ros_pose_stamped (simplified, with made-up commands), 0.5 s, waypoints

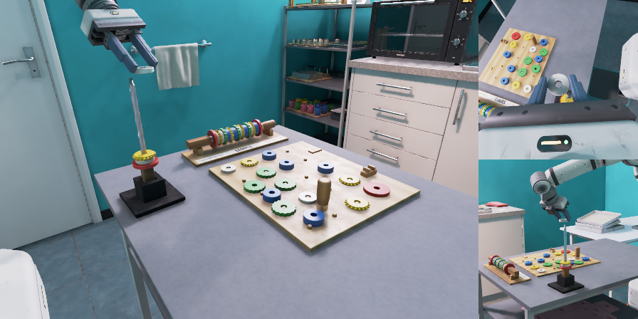R 438 310 314, 24 -66 -71, -94 -33 -1, 41. Base. Camera 227 -328 389, 51 75 -42, 81 -58 -4
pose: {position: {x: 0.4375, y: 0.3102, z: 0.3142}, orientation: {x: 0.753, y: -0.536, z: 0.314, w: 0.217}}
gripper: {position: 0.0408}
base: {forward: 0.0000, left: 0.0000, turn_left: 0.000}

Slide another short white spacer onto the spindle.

pose: {position: {x: 0.4117, y: 0.3232, z: 0.3110}, orientation: {x: 0.752, y: -0.538, z: 0.310, w: 0.221}}
gripper: {position: 0.0311}
base: {forward: 0.0002, left: 0.0000, turn_left: 0.000}
